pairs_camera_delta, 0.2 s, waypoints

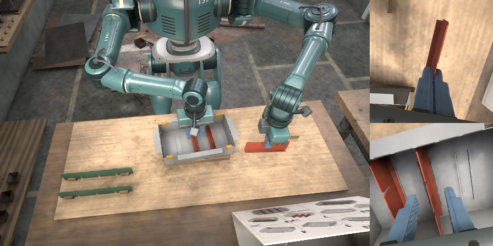R 34 39 888, 2 61 80, -99 15 -8, 35. L 263 66 816, 3 61 79, 2 79 -61, 0. Base. Camera 833, -2 -61 -80

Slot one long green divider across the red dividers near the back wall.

R: position x=-20 y=-2 z=-16 rotation rx=+0.1 ry=+3.7 rz=+4.9 grip=+25 | L: position x=-28 y=-11 z=-5 rotation rx=+0.5 ry=+5.3 rz=+7.0 | base forward=+0 left=+0 turn_left=+0.0
